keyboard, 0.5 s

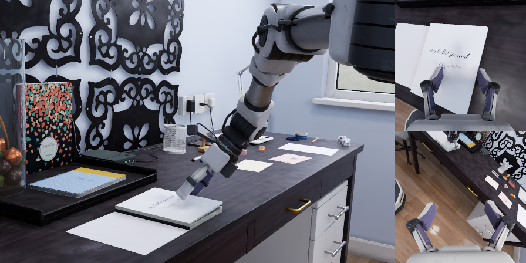R 656 109 1196, -86 51 9, -15 -42 89, 96. L -9 327 1110, -62 79 -3, 27 26 93, 70. Camera 1112, 1 16 99, 100 -5 0

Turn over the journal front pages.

L> a13 r47 s8 k8 e11 x1
